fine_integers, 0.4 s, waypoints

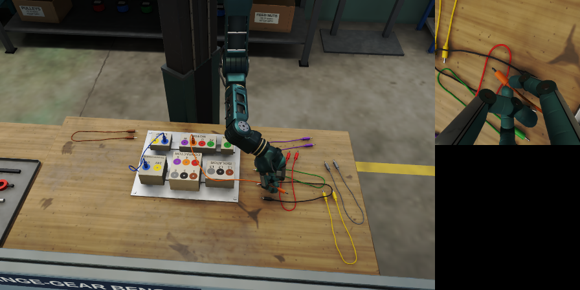R 409 -211 890, 42 -5 -91, -84 -39 -37, 17, tips 0 29 105, 10 6 151, -8 5 150. Base. Camera 621 -827 1866, -38 51 -77, 80 60 0
40859,-21072,88960,-23915,16102,-5690,1659,0,2942,10490,970,560,15091,-793,458,14977,0,0,0

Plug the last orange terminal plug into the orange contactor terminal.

38192,-22208,92659,-24288,16762,-3963,149,0,2932,10497,-37,14,14512,206,-84,14382,-4,0,-4
